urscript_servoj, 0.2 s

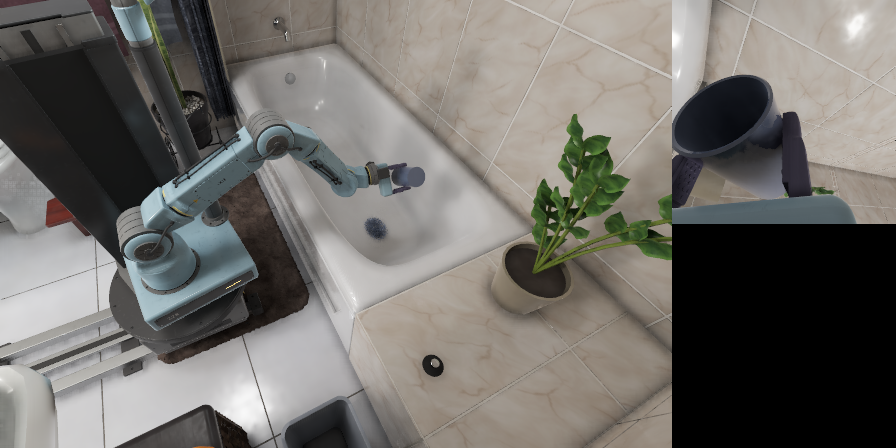R joints -84 58 -2 88 35 -73 64, 201 754 123, 34 93 11, -63 14 77, 64. Torso joints 34. Camera 741 111 849, -50 36 -79, 56 83 2
servoj([-1.4612, 1.0075, -0.0337, 1.5319, 0.6090, -1.2816, 1.1232])
rq_move(30)
set_torso([0.034])

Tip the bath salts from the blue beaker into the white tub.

servoj([-1.3639, 0.9773, 0.1053, 1.5400, 0.5989, -1.2118, 1.3676])
rq_move(62)
